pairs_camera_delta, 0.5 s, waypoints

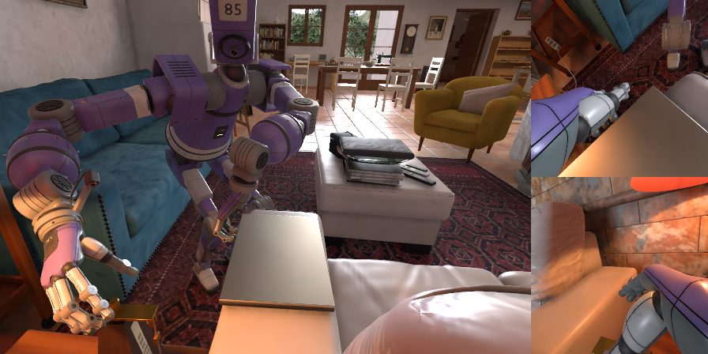R -231 179 439, 70 67 24, 9 24 -97, 94, tips 15 -8 124, 21 101 126, 4 101 125, -12 101 121. L -45 146 720, 40 87 27, 88 -30 -36, 0, tips 64 -96 80, 23 -82 105, 5 -84 111, -13 -78 106. Camera 624, 1 -91 -41

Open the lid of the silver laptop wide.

R: position x=+60 y=+2 z=+14 rotation rx=-3.8 ry=-5.5 rz=+1.1 grip=+1 thumb thumb_x=+0 thumb_y=-1 thumb_z=+0 index index_x=+0 index_y=+0 index_z=+0 middle middle_x=+0 middle_y=+0 middle_z=+0 ring ring_x=+0 ring_y=+0 ring_z=+0 | L: position x=+3 y=-6 z=-3 rotation rx=+0.0 ry=+0.1 rz=-0.1 thumb thumb_x=+0 thumb_y=+0 thumb_z=+0 index index_x=+0 index_y=+2 index_z=+0 ring ring_x=+0 ring_y=+0 ring_z=+0
